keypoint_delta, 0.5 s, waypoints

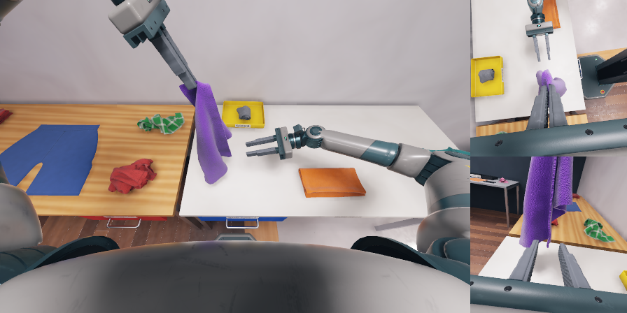R 59 546 385, -95 31 0, 0 0 100, 40. L -111 229 366, 37 93 0, 1 0 -100, 4. Base. Head 0 57. Camera 1567, 0 84 54, 100 0 0

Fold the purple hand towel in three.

R484514499497489501497489501 L500500500499500504500500495 B500500500 E496498
